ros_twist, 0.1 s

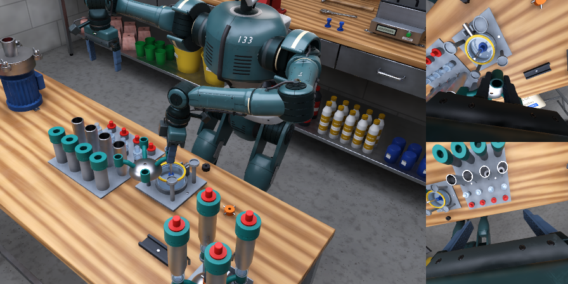R 340 -337 319, 0 0 -100, 0 -100 0, 110. L 446 32 177, 13 -12 -98, 71 71 0, 26. Base. Camera 1140 658 949, -65 -45 -61, -59 81 4

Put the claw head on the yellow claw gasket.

right_twist: {linear: {x: 0.000, y: 0.000, z: 0.000}, angular: {x: 0.00, y: 0.00, z: 0.00}}
right_gripper: {position: 0.110}
left_twist: {linear: {x: -0.218, y: 0.031, z: 0.052}, angular: {x: -0.03, y: -0.02, z: -0.03}}
left_gripper: {position: 0.000}
cmd_vel: {linear: {x: 0.000, y: 0.000}, angular: {z: 0.00}}
